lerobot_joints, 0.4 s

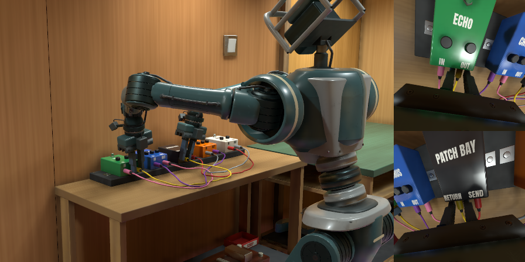R joints 94 10 -104 70 -80 65 -121, 550 22 49, 10 22 -97, 0 -98 -22, 20. L joints 102 43 -116 83 -74 64 -145, 550 240 51, 10 -16 -98, 0 -99 16, 20. Torso joints 366. Base. Camera -712 1243 465, 69 -70 -18, -71 -70 1
{"right_j1.pos": 93.7, "right_j2.pos": 10.2, "right_j3.pos": -103.9, "right_j4.pos": 70.1, "right_j5.pos": -80.4, "right_j6.pos": 65.1, "right_j7.pos": -121.0, "right_grip.pos": 18, "left_j1.pos": 102.1, "left_j2.pos": 43.2, "left_j3.pos": -115.7, "left_j4.pos": 83.0, "left_j5.pos": -74.3, "left_j6.pos": 64.3, "left_j7.pos": -145.1, "left_grip.pos": 19, "t1.pos": 366.5, "forward.pos": 0.0, "left.pos": 0.0, "turn_left.pos": 0.0}

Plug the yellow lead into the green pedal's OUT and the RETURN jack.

{"right_j1.pos": 95.3, "right_j2.pos": 11.6, "right_j3.pos": -103.7, "right_j4.pos": 73.1, "right_j5.pos": -80.6, "right_j6.pos": 65.8, "right_j7.pos": -119.3, "right_grip.pos": 18, "left_j1.pos": 103.8, "left_j2.pos": 44.4, "left_j3.pos": -115.5, "left_j4.pos": 85.3, "left_j5.pos": -74.6, "left_j6.pos": 65.5, "left_j7.pos": -143.8, "left_grip.pos": 19, "t1.pos": 366.5, "forward.pos": -0.1, "left.pos": 0.0, "turn_left.pos": 0.0}
